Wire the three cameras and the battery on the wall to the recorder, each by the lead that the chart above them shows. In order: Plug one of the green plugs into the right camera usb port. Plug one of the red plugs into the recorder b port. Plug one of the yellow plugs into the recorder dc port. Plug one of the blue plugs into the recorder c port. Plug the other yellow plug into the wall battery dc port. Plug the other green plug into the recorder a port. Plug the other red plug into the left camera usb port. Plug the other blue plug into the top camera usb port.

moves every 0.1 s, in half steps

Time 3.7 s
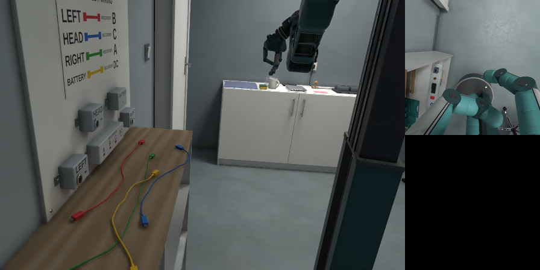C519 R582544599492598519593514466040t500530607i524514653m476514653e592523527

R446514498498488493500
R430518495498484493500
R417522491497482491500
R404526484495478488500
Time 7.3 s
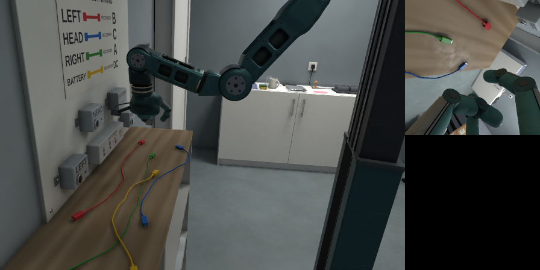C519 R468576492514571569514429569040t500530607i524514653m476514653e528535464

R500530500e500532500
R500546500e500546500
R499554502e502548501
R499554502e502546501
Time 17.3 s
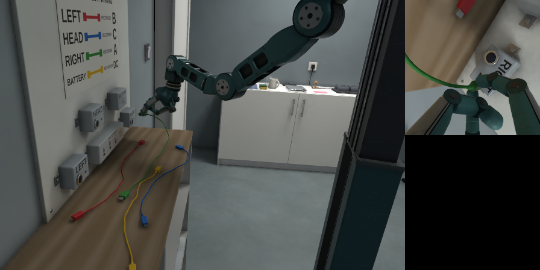C519 R451589552426568504432426503021t500529604i513507649m488507649e530546507

R490534499
R485522500500498500500
R485512500
R489502501
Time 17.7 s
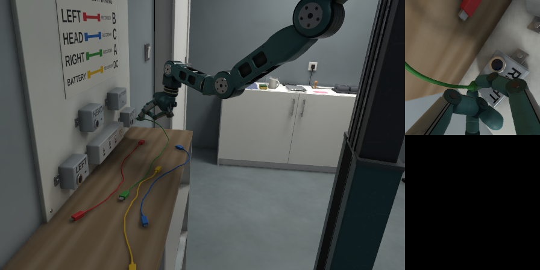C519 R449593552426568503432426502021t500529604i513507649m488507649e529545507

hold
hold
hold
R500500500502502501500
R498500499
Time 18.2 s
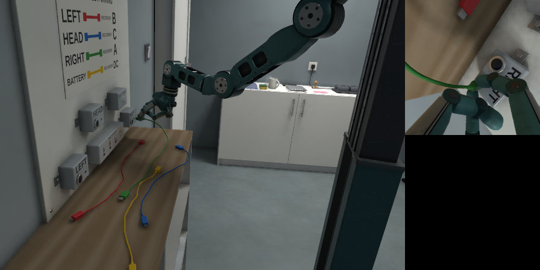C519 R448593552426567504433426502021t500529604i513507649m488507649e529544507

R494500498500502500500
R492498499
R489500501
R487500500
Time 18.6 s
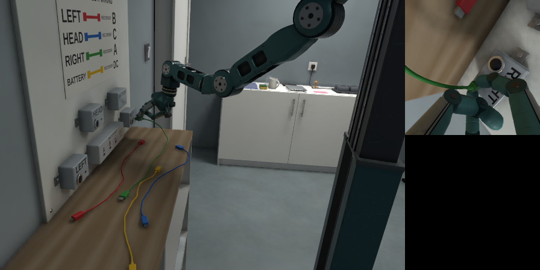C519 R447593552426568504433426503021t500529604i512507649m488507649e528544507

R489500501
hold
hold
hold
R489500501
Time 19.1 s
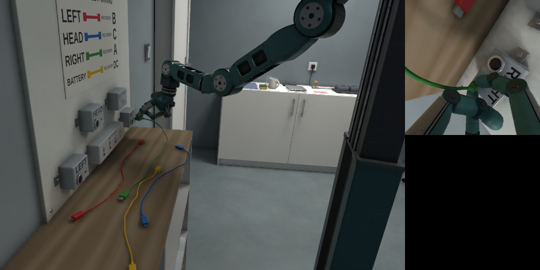C519 R447593552426568504433426503021t500529604i512507649m488507648e527543508

R485502502
R481502500
R479502500
R477502501
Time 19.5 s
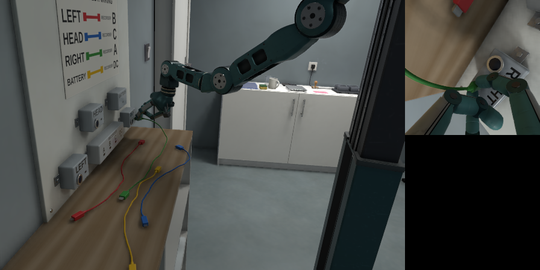C519 R446593552426568504432426503021t500529604i512507648m488507648e526541508

R474504502
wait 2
Rt500500501
hold
Rt500501502
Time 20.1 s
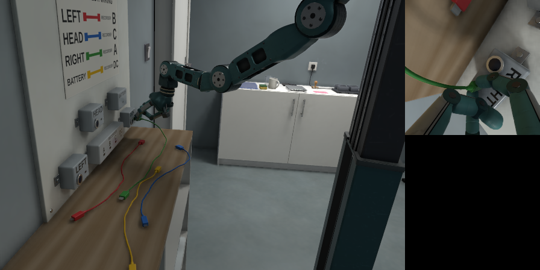C519 R445594552427568504432426503021t500529605i513507648m488507648e526540509

R487500500
R494500500
R498500499
R503500499
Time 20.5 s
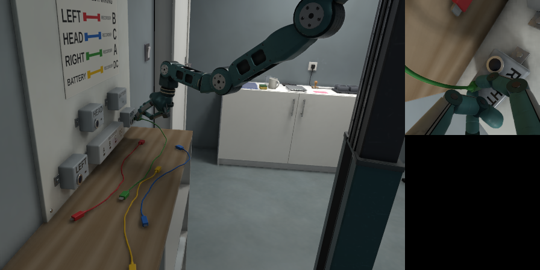C519 R446594552426567504433426503022t500530606i513507648m488507648e527542508

R502500501
hold
hold
Ri507504499m493504499
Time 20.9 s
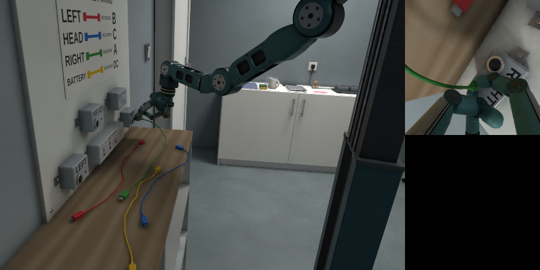C519 R446594552426567504433426503022t500530606i513507648m488507648e527542508

hold
Ri507504499m493504499
R502500501i507504498m492505499
Ri508505502m492505502
